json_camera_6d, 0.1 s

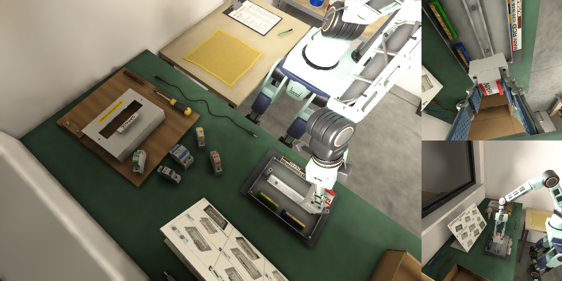R 336 159 598, 34 66 67, 63 -69 36, 43. Base. Camera 755, 6 -42 -91
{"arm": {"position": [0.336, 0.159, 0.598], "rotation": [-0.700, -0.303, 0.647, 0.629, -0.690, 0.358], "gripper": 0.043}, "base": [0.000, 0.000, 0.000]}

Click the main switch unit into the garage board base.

{"arm": {"position": [0.333, 0.173, 0.630], "rotation": [-0.703, -0.302, 0.644, 0.626, -0.692, 0.359], "gripper": 0.034}, "base": [0.000, 0.000, 0.000]}
